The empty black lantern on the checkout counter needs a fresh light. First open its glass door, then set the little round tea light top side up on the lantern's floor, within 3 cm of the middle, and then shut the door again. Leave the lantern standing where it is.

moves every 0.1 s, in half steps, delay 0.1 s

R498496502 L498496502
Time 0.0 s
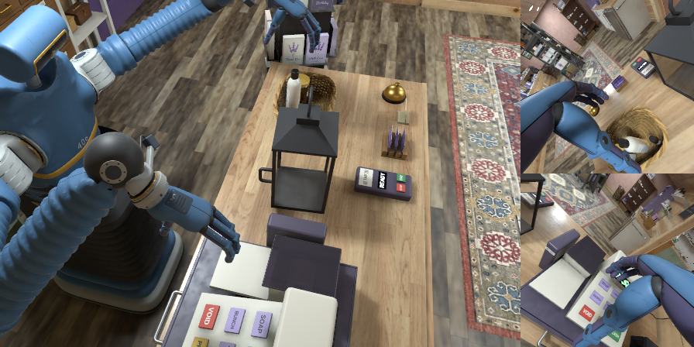C549 R467661349500600500597500474116t515473639i523611642m506611642r489611637e356680307 L519658512500600500403500526116t515527639i523389642m506389642r490388637e454669615

Ri499500500m500498500
Ri497500500m499475498r500488501
Ri495500500m499442479r499450491
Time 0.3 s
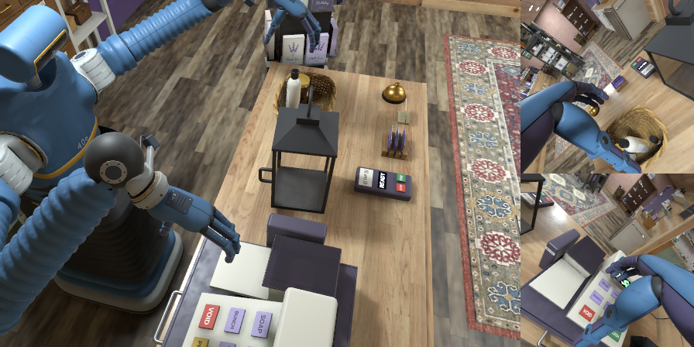C549 R467661349500600500597500474116t515473639i522611642m506602642r489608638e356680307 L519658512500600500403500526116t515527639i523389642m506389642r490388637e454669615

Ri494500500m500434453r500429464
Ri495500500m501457451r502442437
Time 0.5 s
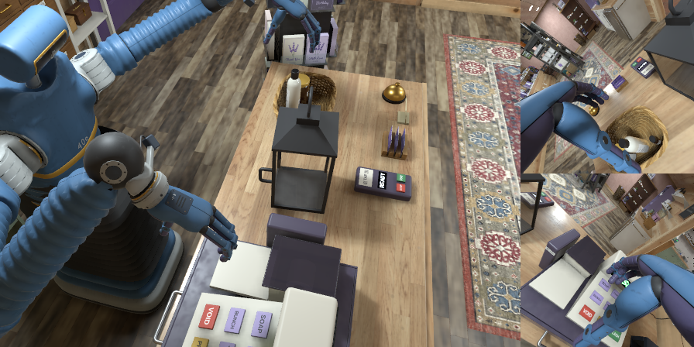C549 R467661349500600500597500474099t515473639i519611642m505563628r489573633e356680307 L519658512500600500403500526116t515527639i523389642m506389642r490388637e454669615

Rm502484465r502474447
L498498502
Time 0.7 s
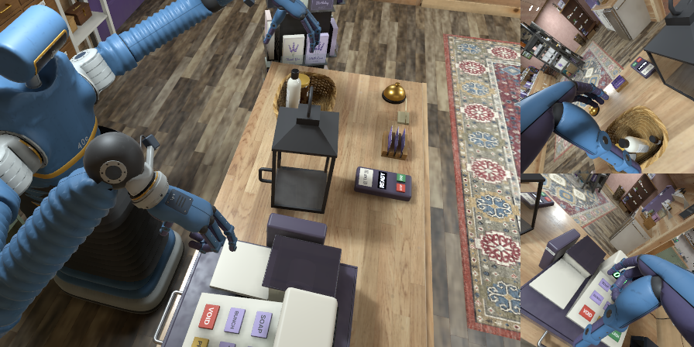C549 R467661349500600500597500474086t515473639i515611642m506536592r490532585e356680307 L519658512500600500403500526116t515527639i523389642m506389642r490388637e454669615

Rm500499493r501500493
hold
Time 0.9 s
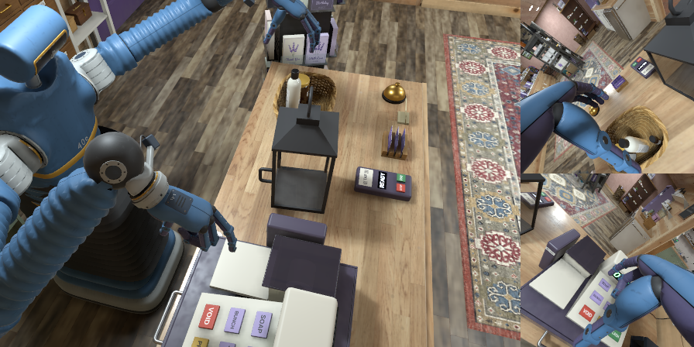C549 R467661349500600500597500474085t515473639i515611642m507534582r491531571e356680307 L519658512500600500403500526116t515527639i523389642m506389642r490388637e454669615

Lt508495502i500496499m500499500
Lt539471504i501482493m500490500r500495499
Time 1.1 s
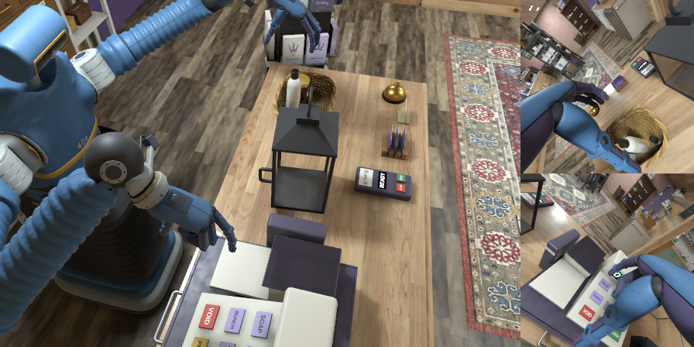C549 R467661349500600500597500474085t515473639i515611642m506534581r491531571e356680307 L519658512500600500403500526116t516527639i523389642m506389642r490388637e454669615

Lt567433490i502471487m499467495r498480496
Lt560401465i503462476m499459490r495466489
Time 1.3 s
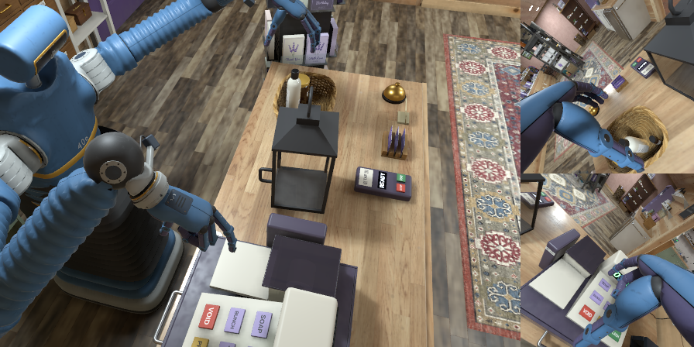C549 R467661349500600500597500474085t515473639i515611642m506534581r491531571e356680307 L519658512500600500403500526115t545508643i524376638m506381642r489384637e454669615

Lt513393447i502476483m498460481r493462480
Lt477423457i501488490m499474483r495477484
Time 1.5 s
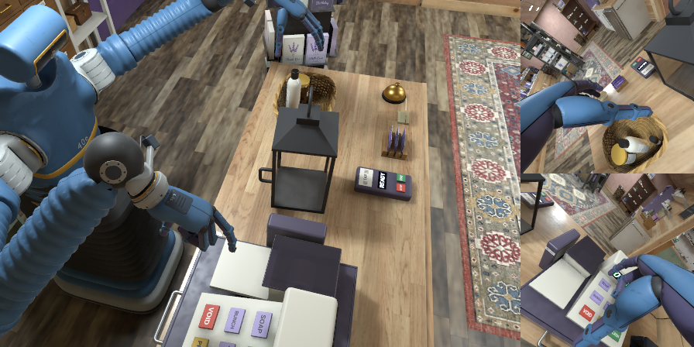C549 R467661349500600500597500474085t515473639i515611642m506534581r491531571e356680307 L519658512500600500403500526074t593439617i526350622m505349635r486358629e454669615

Lt477466481i501492492m499488490r498489490
Lt490492497i501496496m500501500r499494495
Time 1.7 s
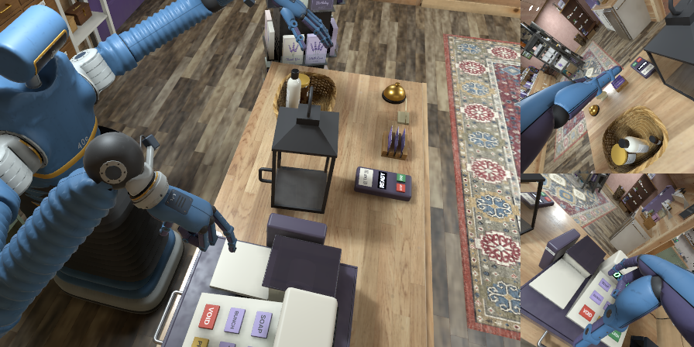C549 R467661349500600500597500474085t515473639i515611642m506534581r491531571e356680307 L519658512500600500403500526034t573387587i526345617m504331622r482343617e454669615

Lt495504508i502509508m500540523r500511510
Lt489512516i503520517m501608514r504576527
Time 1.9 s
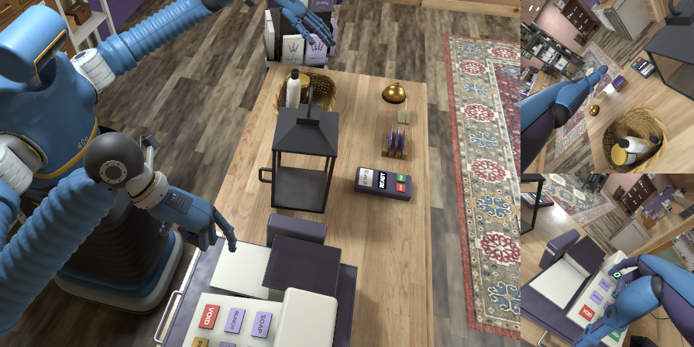C549 R467661349500600500597500474085t515473639i515611642m506534581r491531571e356680307 L519658512500600500403500526031t569385587i527342614m504335625r482340615e454669615

Lt479519518i502534524m501628457r508625490
Lt473519512i501527517m501583423r508605433
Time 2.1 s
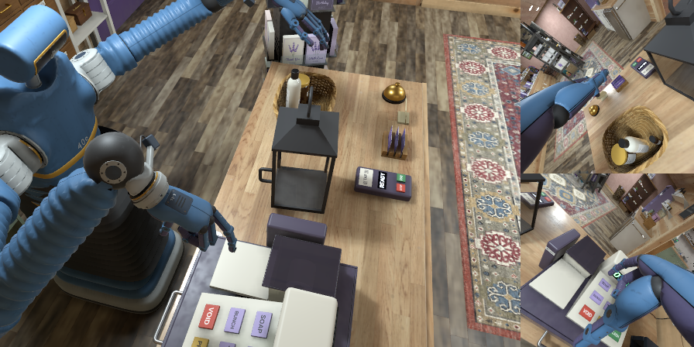C549 R467661349500600500597500474085t515473639i515611642m506534581r491531571e356680307 L519658512500600500403500526000t561393599i529357628m505419644r485396642e454669615

Lt479513505m501523440r503545424
Lt491506501i500507503r501503459
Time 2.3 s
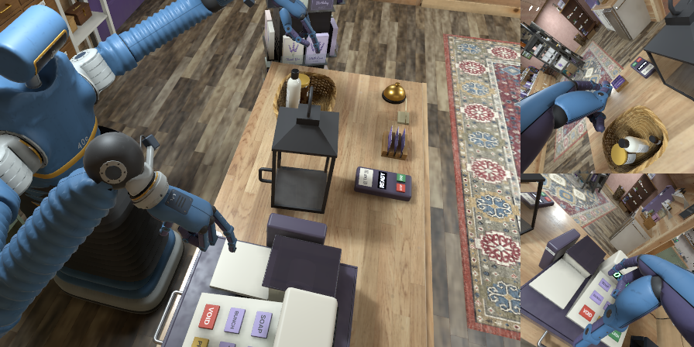C549 R467661349500600500597500474085t515473639i515611642m506534581r491531571e356680307 L519658512500600500403500526000t541406607i530377640m505471579r491474584e454669615

Lt496503500m500499494
Rt500501500
